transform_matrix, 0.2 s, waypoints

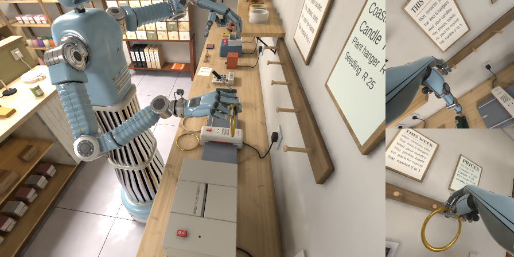R 616 -232 1299, 74 18 -65, 68 -21 70, 0, tips 16 83 125, 25 92 127, 7 92 127, -9 63 67, -20 61 59. L 545 139 1415, 0 0 -100, -100 0 0, 108, tips 16 -23 126, 26 -155 127, 7 -155 127, -9 -63 72, -21 -61 63. Camera 588 -759 1726, -15 70 -70, 98 17 -5
right matrix: 0.012 0.677 0.736 0.616 0.960 -0.214 0.181 -0.232 0.280 0.704 -0.652 1.299; gripper: 0.000; thumb: 0.016 0.083 0.125; index: 0.025 0.092 0.127; middle: 0.007 0.092 0.127; ring: -0.009 0.063 0.067; little: -0.020 0.061 0.059
left matrix: 0.000 -1.000 0.001 0.545 -1.000 0.000 0.001 0.139 -0.001 -0.001 -1.000 1.415; gripper: 0.108; thumb: 0.016 -0.023 0.126; index: 0.026 -0.155 0.127; middle: 0.007 -0.155 0.127; ring: -0.009 -0.063 0.072; little: -0.021 -0.061 0.063

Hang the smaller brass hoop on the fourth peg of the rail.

right matrix: 0.003 0.621 0.784 0.657 0.954 -0.238 0.185 -0.225 0.301 0.747 -0.592 1.320; gripper: 0.001; thumb: 0.017 0.089 0.123; index: 0.025 0.089 0.126; middle: 0.006 0.088 0.125; ring: -0.010 0.063 0.063; little: -0.020 0.061 0.057
left matrix: 0.000 -1.000 0.000 0.544 -1.000 0.000 0.000 0.139 0.000 0.000 -1.000 1.415; little: -0.020 -0.061 0.063
